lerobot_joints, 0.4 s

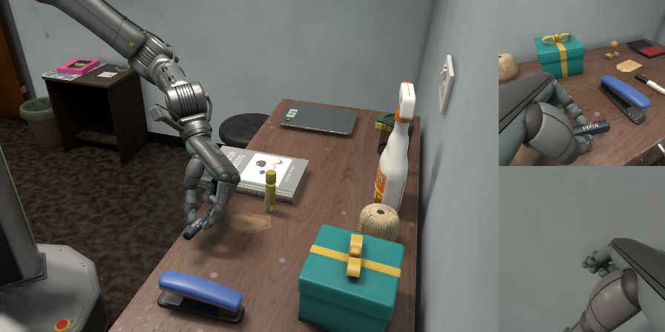R joints 12 6 121 -15 -51 102, 702 -277 309, 88 45 -14, 46 -89 3, 114, tips 18 -13 147, 25 124 148, 5 125 149, -15 125 145, -33 123 122. L joints -1 45 100 38 -47 56, 597 511 64, 33 -44 -83, -81 -58 -1, 6, tips 18 -39 148, 19 -72 149, 7 -54 75, -12 -51 66, -26 -49 60. Torso joints 812. Camera 1205 331 574, -77 36 -53, 43 90 0
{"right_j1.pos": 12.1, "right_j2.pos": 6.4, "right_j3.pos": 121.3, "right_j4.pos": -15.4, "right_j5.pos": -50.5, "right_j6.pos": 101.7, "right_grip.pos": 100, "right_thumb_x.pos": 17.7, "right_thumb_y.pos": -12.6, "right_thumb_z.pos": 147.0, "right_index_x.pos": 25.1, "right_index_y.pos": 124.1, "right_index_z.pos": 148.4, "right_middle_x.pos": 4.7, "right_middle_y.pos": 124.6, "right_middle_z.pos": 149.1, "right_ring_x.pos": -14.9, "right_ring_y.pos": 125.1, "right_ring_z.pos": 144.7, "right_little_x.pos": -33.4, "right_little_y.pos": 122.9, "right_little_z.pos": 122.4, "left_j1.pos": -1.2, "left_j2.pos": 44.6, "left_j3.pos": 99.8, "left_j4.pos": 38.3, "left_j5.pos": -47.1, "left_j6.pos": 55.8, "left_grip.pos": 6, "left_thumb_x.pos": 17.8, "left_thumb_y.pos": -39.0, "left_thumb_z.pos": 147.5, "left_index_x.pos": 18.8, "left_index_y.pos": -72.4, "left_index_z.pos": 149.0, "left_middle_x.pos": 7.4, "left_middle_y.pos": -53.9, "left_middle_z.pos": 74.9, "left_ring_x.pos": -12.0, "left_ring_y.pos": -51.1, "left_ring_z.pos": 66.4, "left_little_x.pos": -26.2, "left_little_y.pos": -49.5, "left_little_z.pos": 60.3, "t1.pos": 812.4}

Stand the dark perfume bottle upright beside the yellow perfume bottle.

{"right_j1.pos": 12.1, "right_j2.pos": 6.4, "right_j3.pos": 121.3, "right_j4.pos": -15.4, "right_j5.pos": -50.5, "right_j6.pos": 101.7, "right_grip.pos": 100, "right_thumb_x.pos": 17.7, "right_thumb_y.pos": -12.6, "right_thumb_z.pos": 147.0, "right_index_x.pos": 25.1, "right_index_y.pos": 124.1, "right_index_z.pos": 148.4, "right_middle_x.pos": 4.7, "right_middle_y.pos": 124.6, "right_middle_z.pos": 149.1, "right_ring_x.pos": -14.9, "right_ring_y.pos": 125.1, "right_ring_z.pos": 144.7, "right_little_x.pos": -33.4, "right_little_y.pos": 122.9, "right_little_z.pos": 122.4, "left_j1.pos": 2.6, "left_j2.pos": 43.5, "left_j3.pos": 100.9, "left_j4.pos": 29.5, "left_j5.pos": -56.6, "left_j6.pos": 47.2, "left_grip.pos": 0, "left_thumb_x.pos": 19.8, "left_thumb_y.pos": -55.7, "left_thumb_z.pos": 141.9, "left_index_x.pos": 21.3, "left_index_y.pos": -55.9, "left_index_z.pos": 143.2, "left_middle_x.pos": 7.3, "left_middle_y.pos": -53.9, "left_middle_z.pos": 74.8, "left_ring_x.pos": -12.2, "left_ring_y.pos": -51.4, "left_ring_z.pos": 66.2, "left_little_x.pos": -25.7, "left_little_y.pos": -49.5, "left_little_z.pos": 60.2, "t1.pos": 812.4}
